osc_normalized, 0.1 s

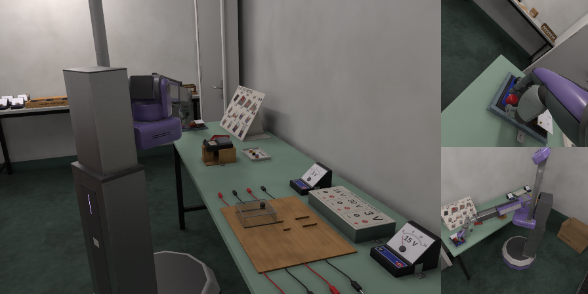R 629 508 46, 0 -2 -100, 51 86 -1, 24, tips 15 28 122, 23 67 123, 6 67 123, -8 32 77, -18 32 68. Base. Camera -778 -1274 606, 67 68 -31, 71 -71 -4

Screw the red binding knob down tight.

[0.000, 0.003, 0.000, 0.014, 0.002, 0.294, 0.50, 0.000, 0.000, 0.000, 0.000, -0.012, 0.000, 0.000, 0.000, 0.000, 0.000, 0.000, 0.000, 0.000, 0.000, 0.000, 0.000, 0.000, 0.000]
